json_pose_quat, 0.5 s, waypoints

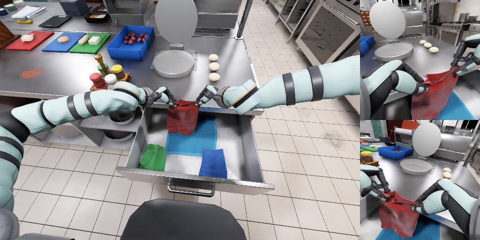R 518 -17 931, 1 59 -81, 100 -1 0, 0, tips 13 32 105, 14 43 105, 5 38 53. L 521 70 914, -1 -67 -74, -100 1 0, 0, tips 13 -31 106, 14 -43 105, 6 -38 53. Base. Head 6 46. Camera 155 8 1326, 57 7 -82, 10 -100 -2
{"right": {"position": [0.518, -0.017, 0.931], "rotation": [0.216, -0.676, -0.669, -0.220], "gripper": 0.000, "thumb": [0.013, 0.032, 0.105], "index": [0.014, 0.043, 0.105], "middle": [0.005, 0.038, 0.053]}, "left": {"position": [0.521, 0.070, 0.914], "rotation": [0.255, 0.655, -0.665, 0.252], "gripper": 0.000, "thumb": [0.013, -0.031, 0.106], "index": [0.014, -0.043, 0.105], "middle": [0.006, -0.038, 0.053]}, "base": [0.000, 0.000, 0.000], "head": [0.098, 0.799]}

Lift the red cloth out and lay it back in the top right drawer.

{"right": {"position": [0.384, -0.019, 0.799], "rotation": [0.263, -0.692, -0.650, -0.170], "thumb": [0.013, 0.044, 0.101], "index": [0.016, 0.032, 0.101], "middle": [0.005, 0.038, 0.052]}, "left": {"position": [0.385, 0.069, 0.785], "rotation": [0.293, 0.673, -0.651, 0.195], "thumb": [0.014, -0.046, 0.101], "index": [0.016, -0.031, 0.101], "middle": [0.006, -0.038, 0.052]}, "head": [0.100, 0.799]}
